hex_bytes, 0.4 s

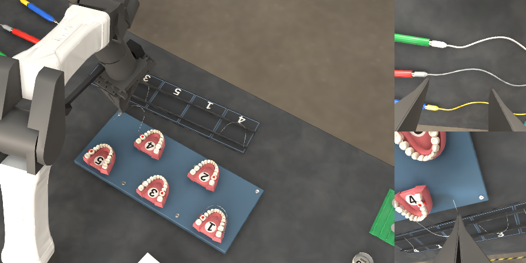R -116 860 599, 25 96 9, -74 13 66, 0. L -496 818 874, 0 100 -2, -79 1 61, 75. Camera 931, 3 84 54, 100 -4 0

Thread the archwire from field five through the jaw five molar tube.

A587FE7CD9047CB88DFFF800800800800800800000
